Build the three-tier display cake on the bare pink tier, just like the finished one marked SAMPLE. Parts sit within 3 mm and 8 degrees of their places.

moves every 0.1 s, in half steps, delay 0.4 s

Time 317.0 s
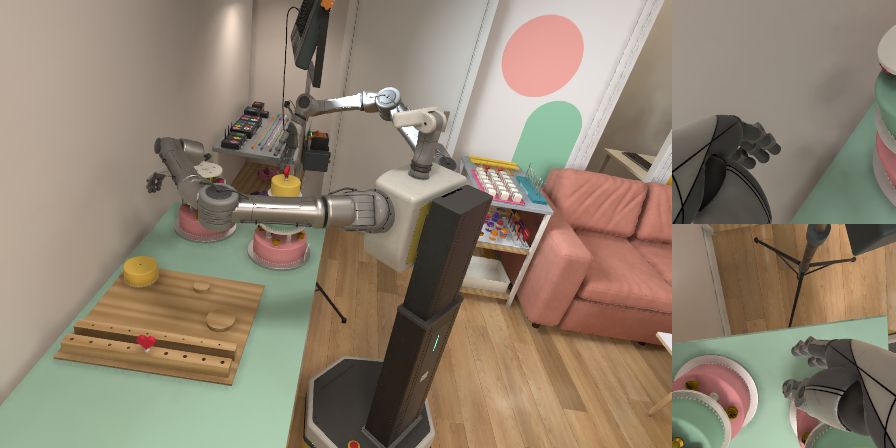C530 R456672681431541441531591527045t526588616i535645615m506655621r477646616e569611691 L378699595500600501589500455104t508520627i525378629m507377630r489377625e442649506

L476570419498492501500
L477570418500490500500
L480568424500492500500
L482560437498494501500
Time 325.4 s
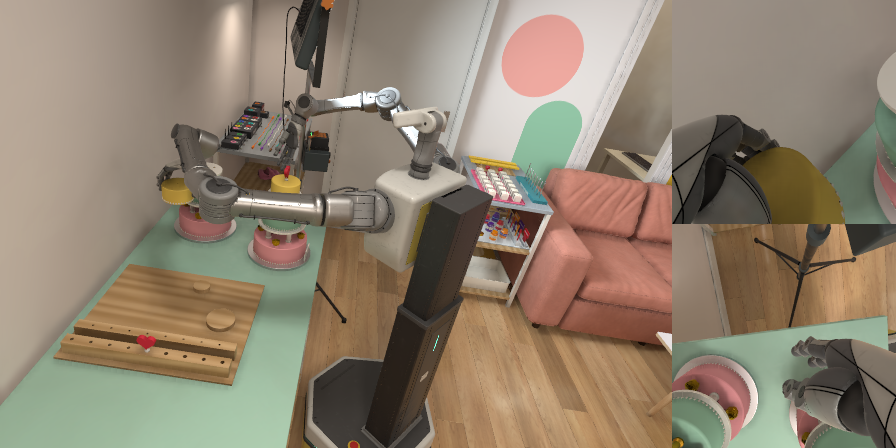C530 R456672681431541441531591527045t526588616i535645615m506655621r477646616e569611691 L386688610500600500596500470104t509509631i526386633m507389636r489391632e439645521

L528482598501502502500t493490501i499509503
L528490598t493490501
L528496598501502502500t493490501e520506605
L525502585t493491500i498512503m500511500r501504501
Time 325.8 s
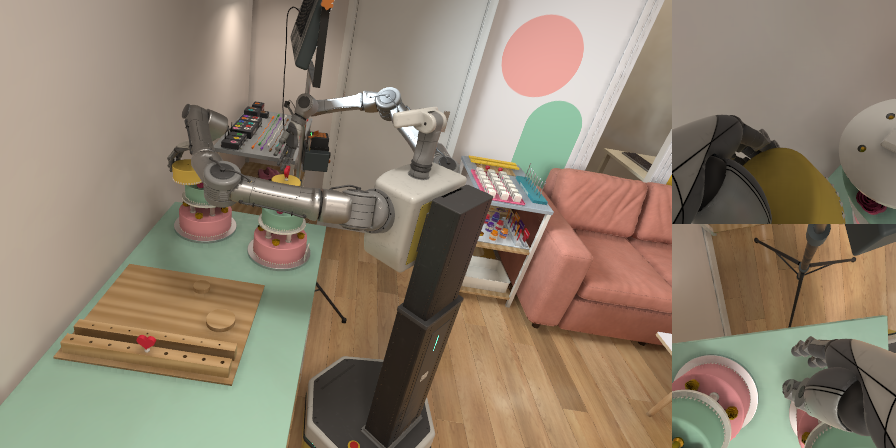C530 R456672681431541441531591527045t526588616i535645615m506655621r477646616e569611691 L390678628501600500595499469104t509510631i525387634m507390636r489392632e439642539

L520510563501502502500t493491500
L513510536t492491500
L509504514t492491501
Lt492491500r501503501
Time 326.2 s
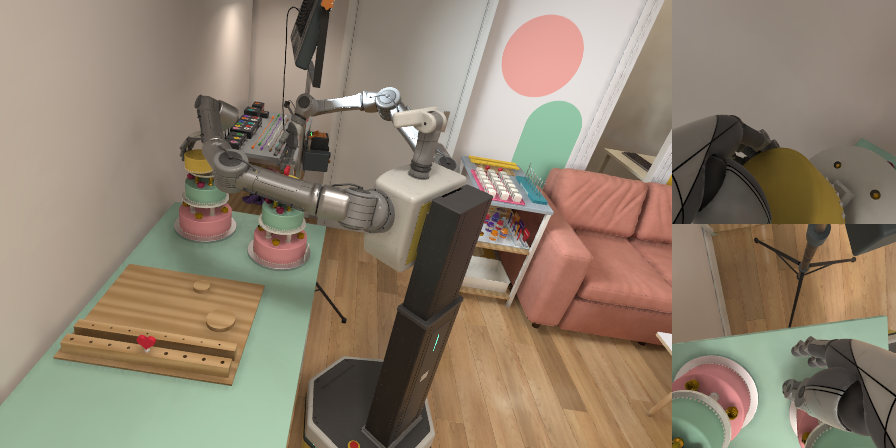C530 R456672682431541441531591527045t526588616i535645615m506655621r477646616e569611691 L395677649501600500595499468104t509510631i526385633m507390636r489391631e442642558

Lt492491500
Lt492491500i499509502
Lt492491500r501502500
Lt492491500
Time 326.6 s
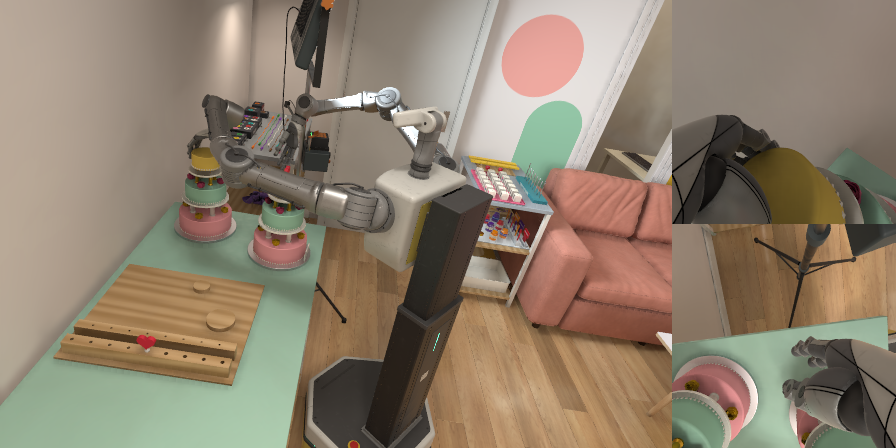C530 R456672682431541441531591527045t526588616i535645615m506655621r477646616e569611691 L397679656500600500595500468104t509510631i525387634m507390636r489392632e443642562

L501502502t491492500
L501506502500498500500t491492500r500503501
L501508502t491492500
L503506500t491492500
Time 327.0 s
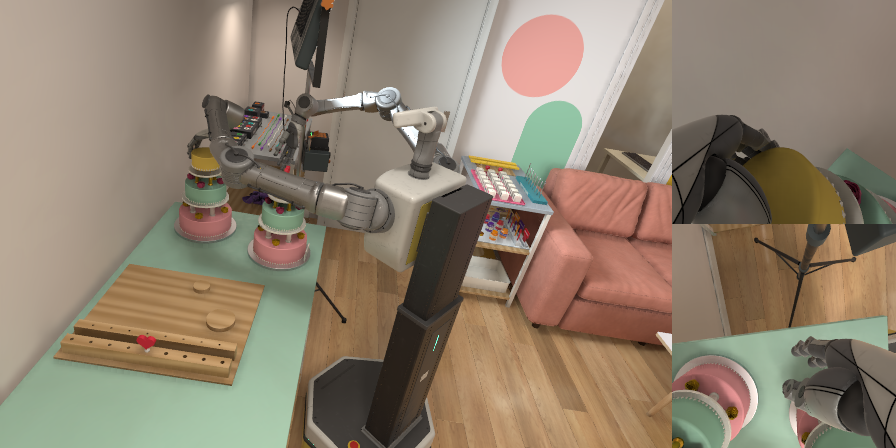C530 R456672682431541441531591527045t526588616i535645615m506655621r477646616e569611691 L397679656500600500595500467104t509509631i525388634m507390636r490391632e443642562

L503506500t491492500
L503506497t491492500r501502500
L503506497t491492500
L503504497t491492500
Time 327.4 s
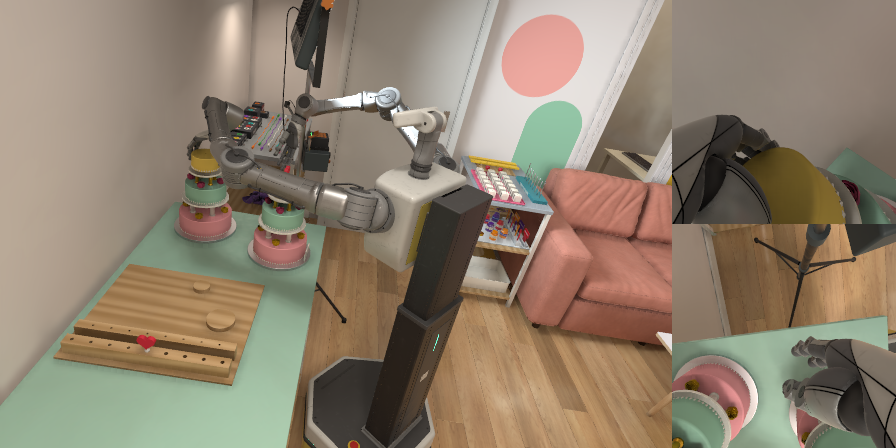C530 R456672682431541441531591527045t526588616i535645615m506655621r477646616e569611691 L396681656500600500595500468104t509509631i525388634m507390636r489391632e443643563

L504502499t490492500r501503500
Lt490492500
Lt490492500
Lt490492500m501512501r500504501
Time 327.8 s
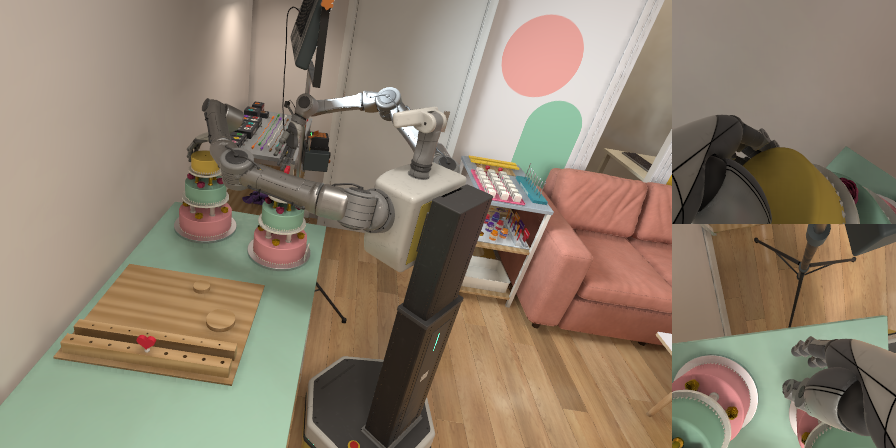C530 R456672682431541441531591527045t526588616i535645615m506655621r477646616e569611691 L396683656500600500595500468104t509509631i525388634m507390636r489391632e443644563

Lt490492500
Lt490492500
L503500500t493494500i499506502m500509501r501503500
Lt498498500i500502501m500503500r500501500
Lt500501500i499500500m500499500r500499500
Li500501500
Lt500501500i500501501m500499500r500499500
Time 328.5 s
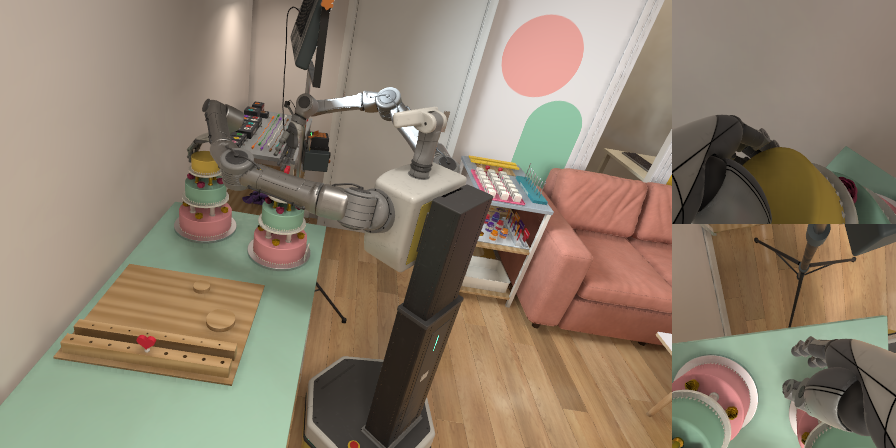C530 R456672682431541441531591527045t526588616i535645615m506655621r477646616e569611691 L396683656500600500595500468104t509509631i525388634m507389636r489391632e443644563

Lt500500499i500500501r500499500
Lt500502498i499499500m500497498r500497499
Lt499509498i499497499m500491495r500491496
Lt498513496i499494496m500491494r500490495
Li499492495r500491495
Lt499504498m499497498
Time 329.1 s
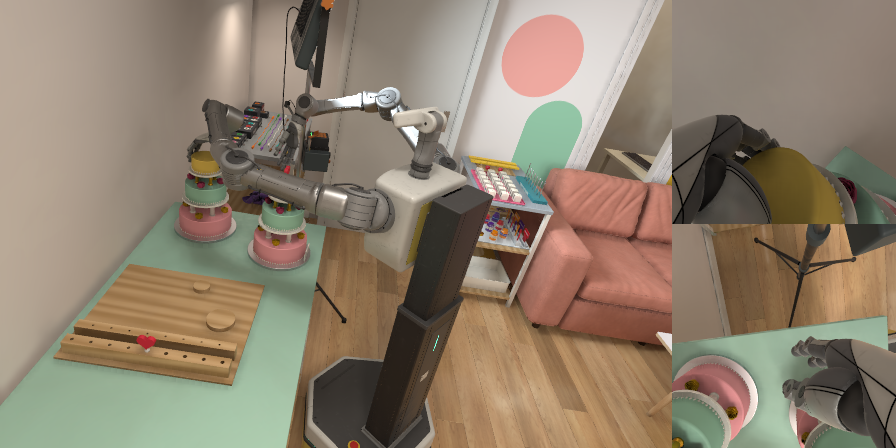C530 R456672682431541441531591527045t526588616i535645615m506655621r477646616e569611691 L396683656500600500595500468104t509513629i526383633m507387635r489388631e443644563

Li500499499
L503494497t500499500i500502501
L502486499t500498500
L503478500
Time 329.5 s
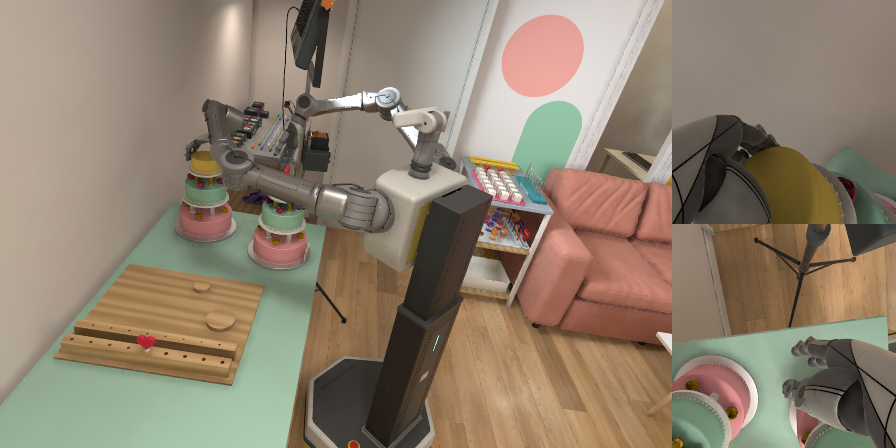C530 R456672682431541441531591527045t526588616i535645615m506655621r477646616e569611691 L396684656500600500595500468104t507524626i525375628m507378629r489377626e443644563

L504474499t500498501
L504476499t500498501
L503484497
Lt500499500
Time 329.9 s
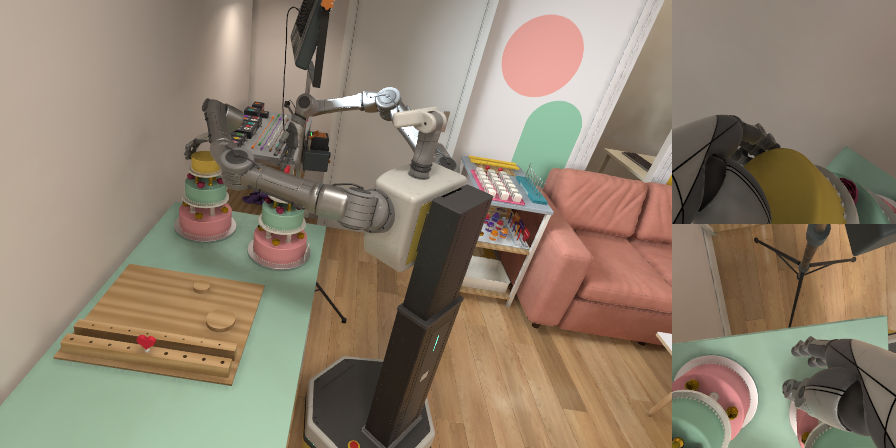C530 R456672682431541441531591527045t526588616i535645615m506655621r477646616e569611691 L396682656500600500595500468104t507522627i525377629m506377629r489377625e444643563

hold
L503498500
L503494500
L504476499
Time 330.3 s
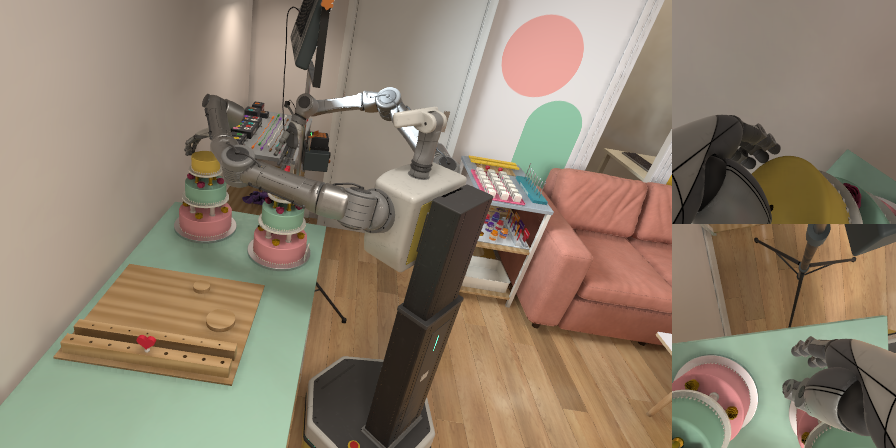C530 R456672682431541441531591527045t526588616i535645615m506655621r477646616e569611691 L396679656500600500595500468104t508520627i525377629m506377629r489377625e444642563

L503458497
L503448497
L504452499
L504470499
hold
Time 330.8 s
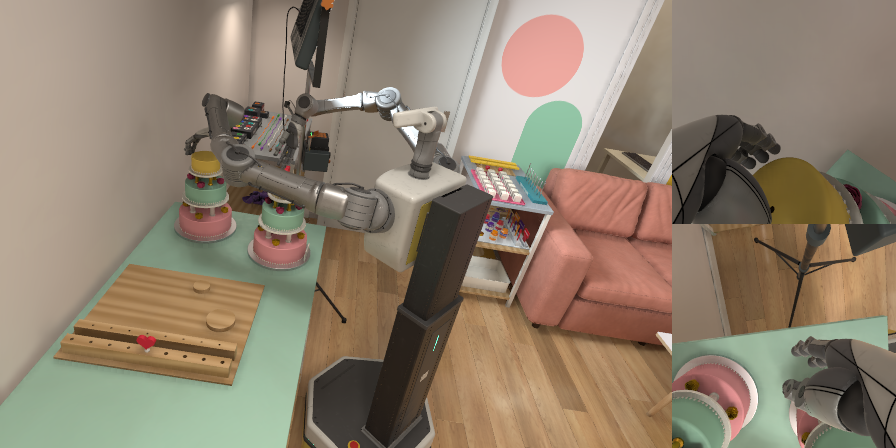C530 R456672682431541441531591527045t526588616i535645615m506655621r477646616e569611691 L396676656500600500595500468104t508520627i525377629m506377629r489377625e444640564

hold
hold
hold
hold
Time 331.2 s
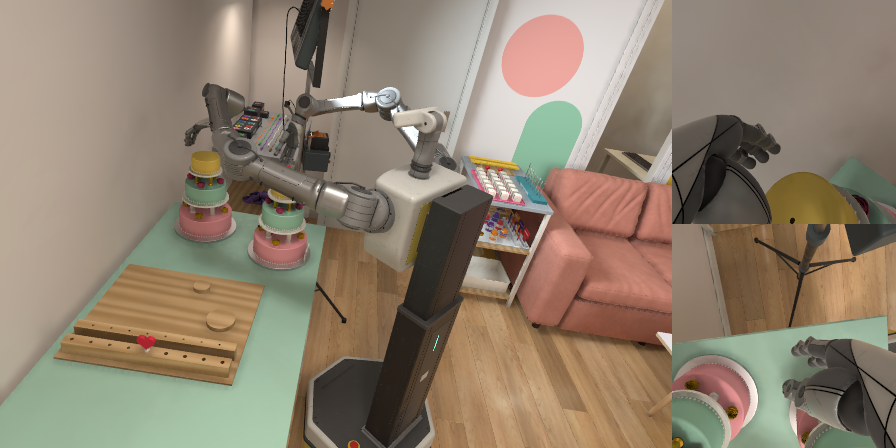C530 R456672682431541441531591527045t526588616i535645615m506655621r477646616e569611691 L397669656500600500595500468104t508520627i525377629m506377629r489377625e445636565

hold
hold
L503498497
hold
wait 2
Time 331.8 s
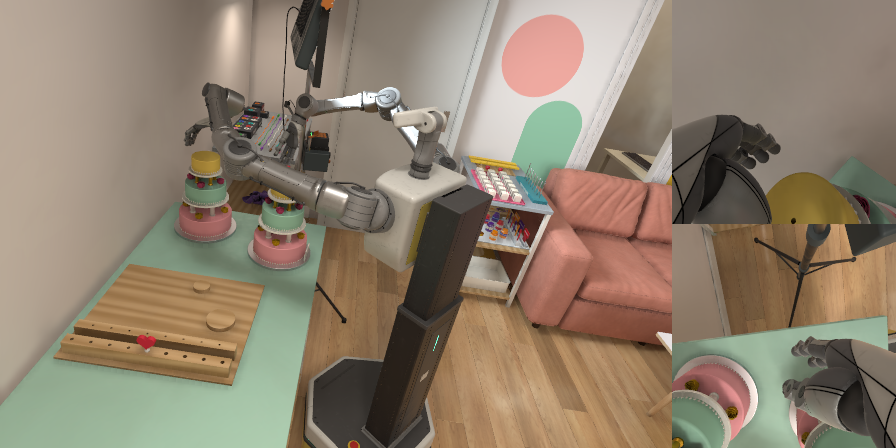C530 R456672682431541441531591527045t526588616i535645615m506655621r477646616e569611691 L396669656500600500595500468104t508520627i525377629m506377629r489377625e445636565

Li500501500
Lt500498502i500503502m500502501r499509502
Lt500495504i501506504m500505503r498537500
Lt501491505i501511506m500508505r499569477
Lt501491504i501508504m500508505r501565452
Lt501495502r501538449
Lr501511473
Lr501502492
Lr501500496
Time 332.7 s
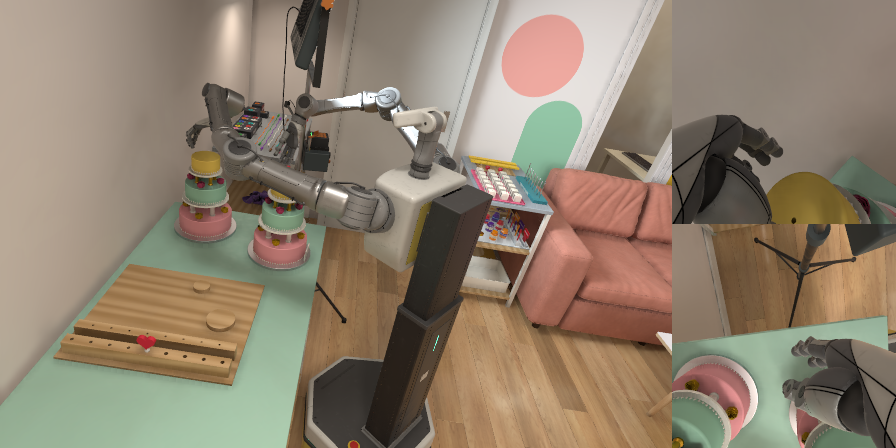C530 R456672682431541441531591527045t526588616i535645615m506655621r477646616e569611691 L396669656500600500595500468104t508514632i526385634m506383633r488435615e445636565

L504496486500496500500t501494501i500505501m501504500
L505492465498492501500t501490501i500509501m501507500r500500497
L505490437498486501500t502488501i500511500m500510500
L504492409500480500500t502489500i500510500m500510500
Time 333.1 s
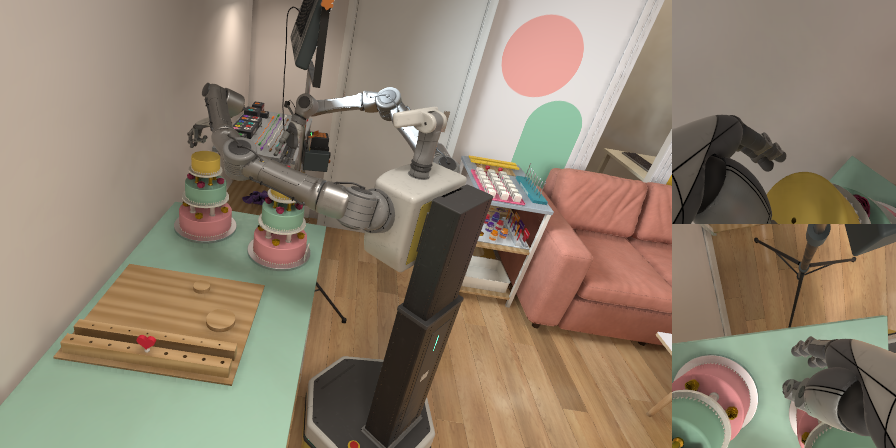C530 R456672682431541441531591527045t526588616i535645615m506655621r477646616e569611691 L396669656500600500595500468104t509510633i526388635m506387635r489457576e445636565

L506498393500476500500t502490500i500510500m500511500e480510421
L505504385500476500500t502490500i500510500m500511500
L505510385500476500500t502490500i500510500m500511500
L505518388499474498500t502490500i500510500m500511500
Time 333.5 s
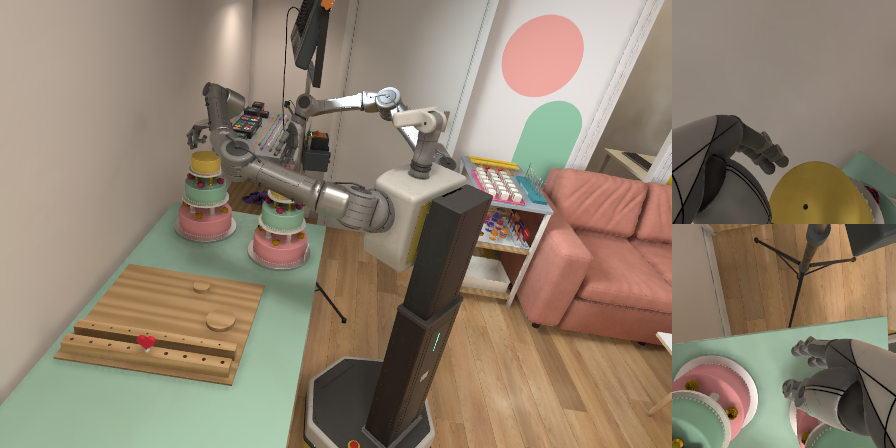C530 R456672682431541441531591527045t526588616i535645615m506655621r477646616e569611691 L397668647499600500597501475086t510499634i526399636m507396635r489457572e442636554

L506526390499474498500t501491500i500509500m500511500
L506532393499476498500t500498500i500505500m500505500
L506534390499476498500t500498500i500503500m500504500
L504534391497474500500i500502500
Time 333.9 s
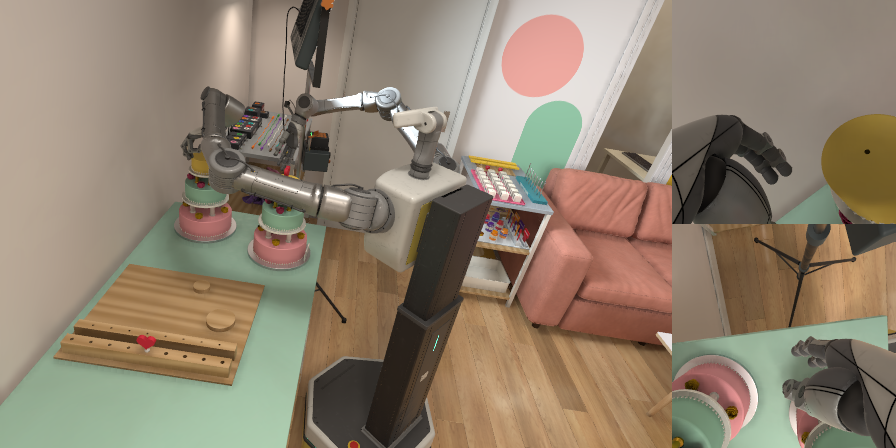C530 R456672681431541441531591527045t526588616i535645615m506655621r477646616e569611691 L397670624498600501600502492060t513486634i526411636m507410635r489457572e439637534

L506532393497474500500t500492499i500505499m500505499r500500498
L506532393499476498500t500499500i500501500m500501500r500500499
L507534391500476500500i500499500
L506534390498476501500t500502500r500500501
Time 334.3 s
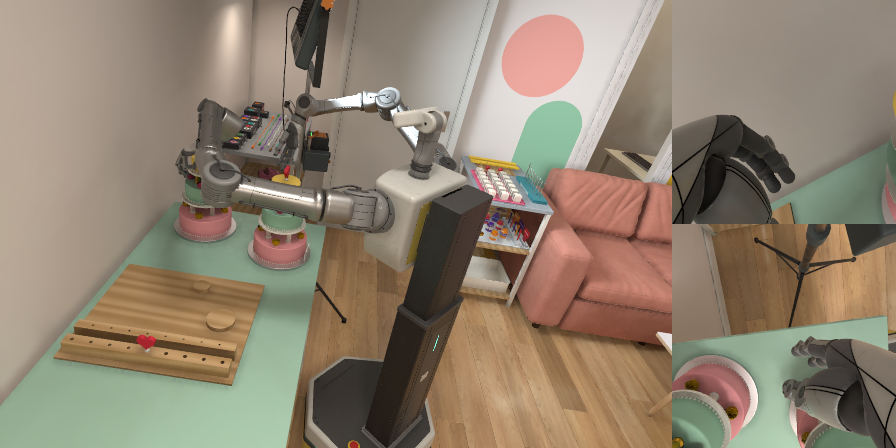C530 R456672681431541441531591527045t526588616i535645615m506655621r477646616e569611691 L398677602498600501600501510047t513481634i526418636m507418635r489457572e440638516

L506534393497476500500
L506532393499474498500
L506534393500474500500
L506532393498476501500
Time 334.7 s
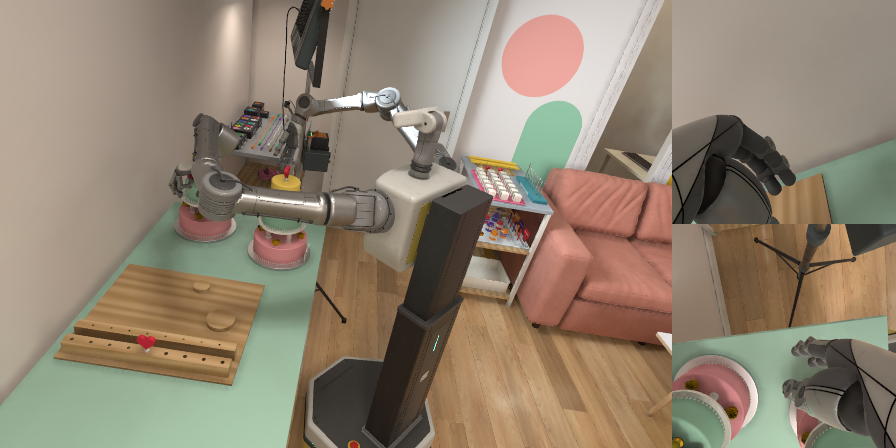C530 R456672681431541441531591527045t526588616i535645615m506655621r477646616e569611691 L399684580498600500596502527043t514479634i526420636m507420635r489457571e445637499

L506532393497476500500
L506532393499476498500
L506534393500476500500
L506534393498476501500
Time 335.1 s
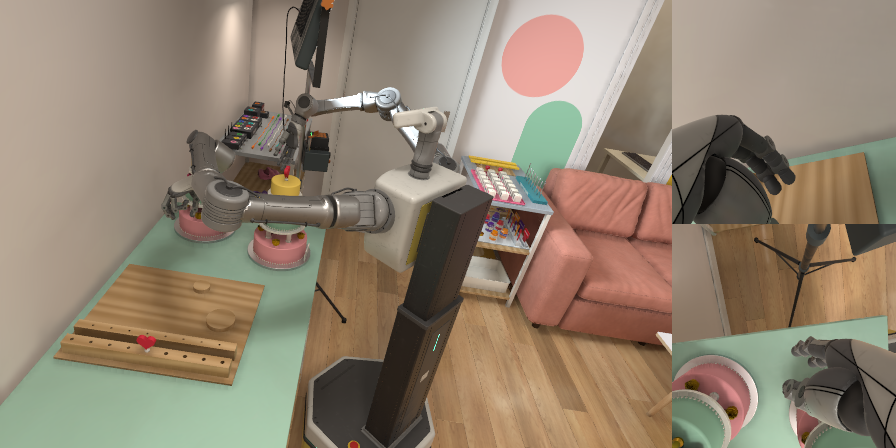C530 R456672681431541441531591527045t526588616i535645615m506655621r477646616e569611691 L399692557497600500590502544043t514479634i526419636m507420635r489457571e452634484

L506532393498476501500
L505532395500476500500
L504532394500474500500
L506534393497474500500
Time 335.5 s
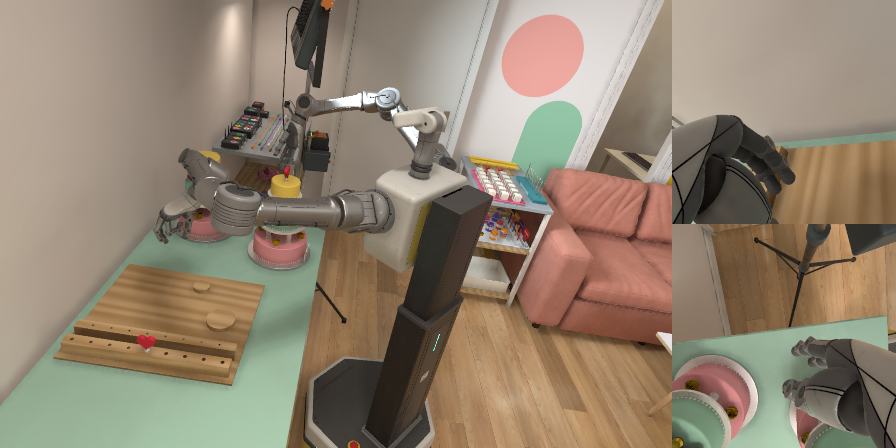C530 R456672681431541441531591527045t526588616i535645615m506655621r477646616e569611691 L400699535498600499581503558043t514479634i526419636m507420635r489457571e461628473

L506532393497476500500
L506532393498476501500
L506532393498476501500
L506532393498476501500
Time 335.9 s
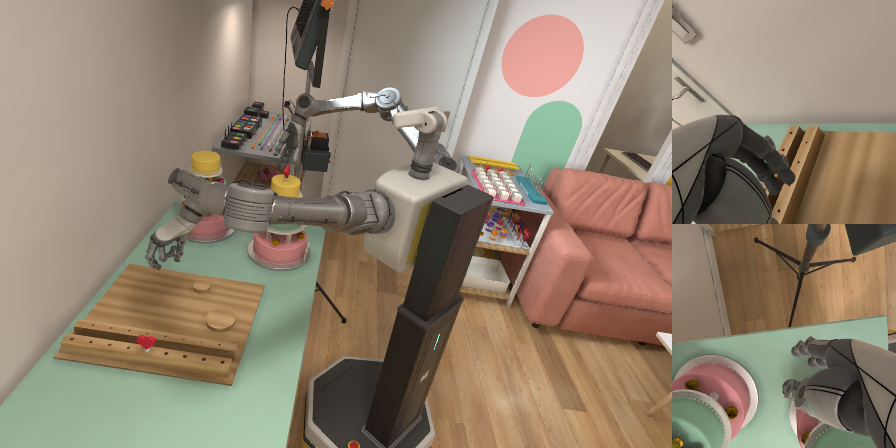C530 R456672681431541441531591527045t526588616i535645615m506655621r477646616e569612691 L400706513498600498569503572043t514479634i526419636m507420635r489457571e468621467

L505532395498476501500
L506534400498478501500
L506534415498480501500
L503532441500486500500
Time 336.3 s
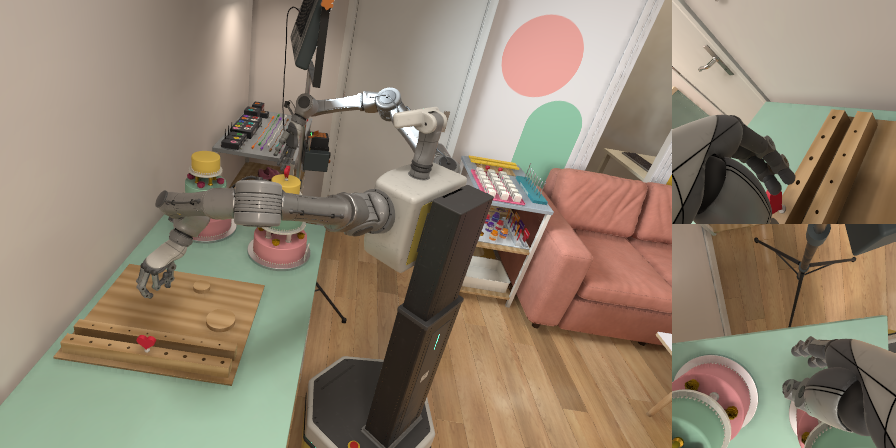C530 R456672681431541441531591527045t526588616i535645615m506655621r477646616e569612691 L401714491498600497556504583043t514479634i526419636m507420635r489457571e473617465

L503524469500492500500
hold
L504500499
hold
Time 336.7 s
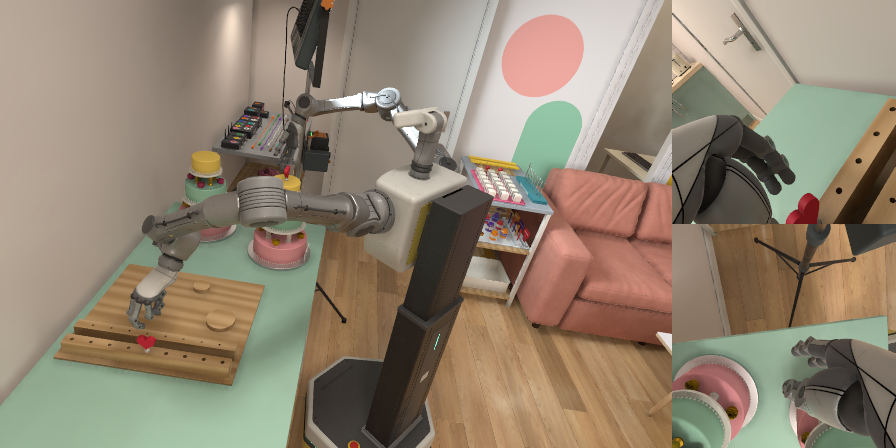C530 R456672681431541441531591527045t526588616i535645615m506655621r477646616e569612691 L402721472498600496543504590043t514479634i526419636m507420635r489457571e473617464

hold
hold
hold
L500498503
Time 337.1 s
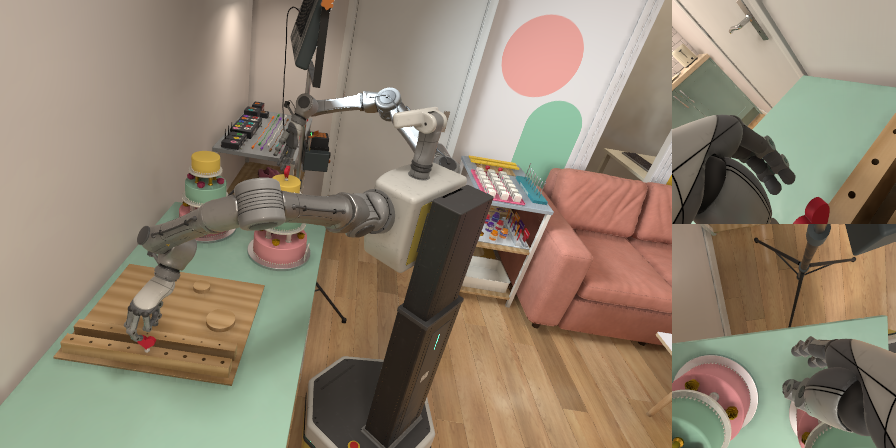C530 R456672682431541441531591527045t526588616i535645615m506655621r477646616e569612691 L402724469498600496541504591043t514479634i526419636m507420635r489457571e473618464

hold
hold
hold
L503512500
L503528497
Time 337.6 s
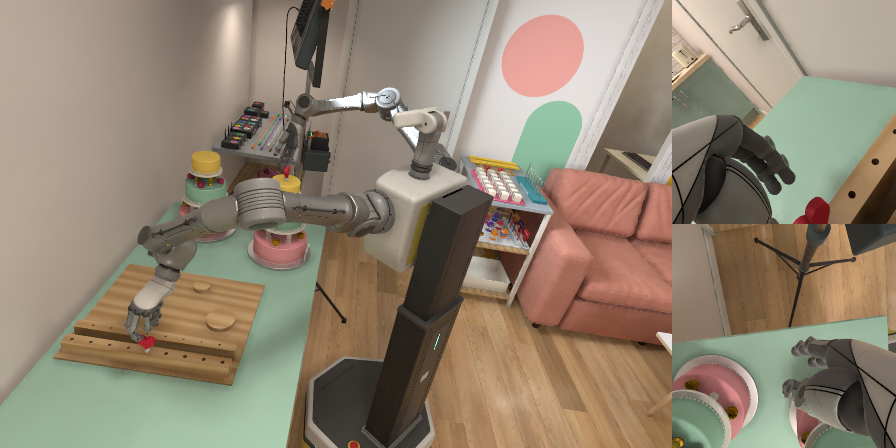C530 R456672681431541441531591527045t526588616i535645615m506655621r477646616e569612691 L402724469498600496541504591043t514479634i526419636m507420635r489457571e473618465

L503536497
L502534499
L503532500
L504528499
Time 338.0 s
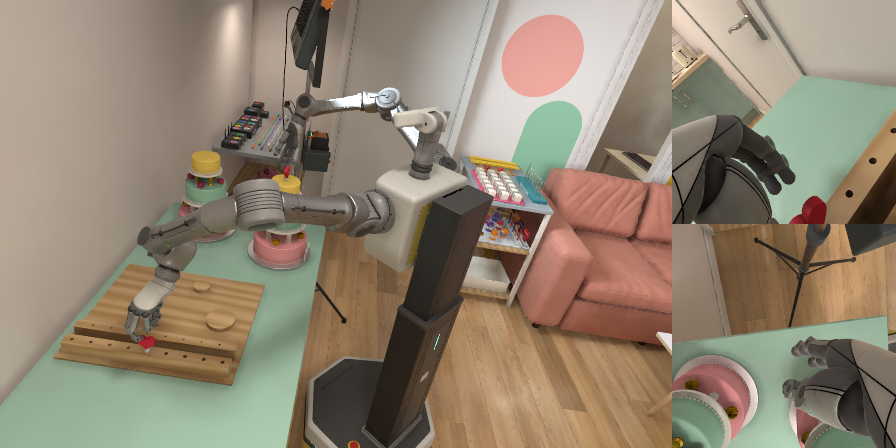C530 R456672681431541441531591527045t526588616i535645615m506655621r477646616e569612691 L402727469498600496541504591043t514479634i526419636m507420635r489457571e472620465

L504516499
L503504500
hold
Lt500499500i500502500m500502500
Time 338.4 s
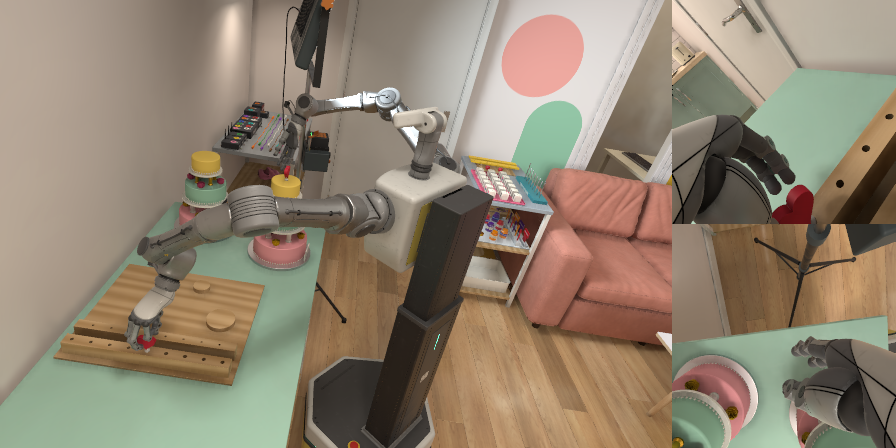C530 R456672681431541441531591527045t526588616i535645615m506655621r477646616e569612691 L401734469499600496541504591043t514479634i526419636m507420635r489457571e469624465

Lt501495501i500506500m500505500
Lm500505500
Lt501496500i500506500m500505500
Lt501495500i500506500m500505500
Lt501495500i500506500m500505500
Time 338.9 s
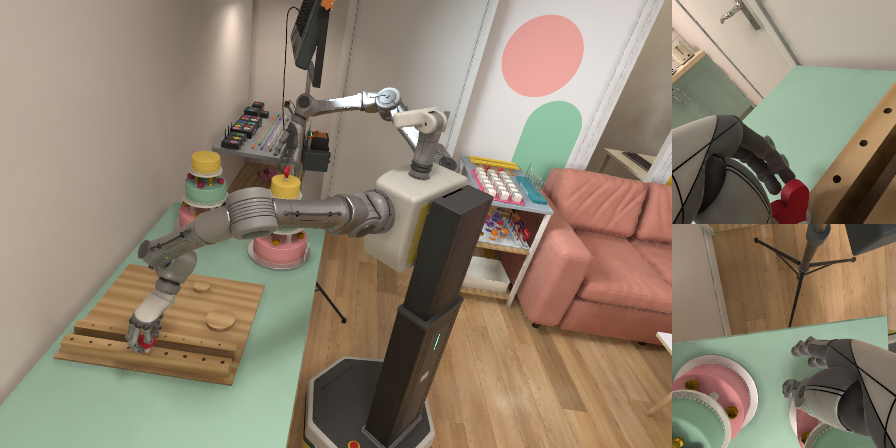C530 R456672681431541441531591527045t526588616i535645615m506655621r477646616e569612691 L401735469498600496541504591042t514478634i526420636m507421635r489457571e469625466

Li500506500m500505500
Lt501495500i500506500m500505500
Lt501495500i500506500m500505500
Lt501495500i500506500m500505500
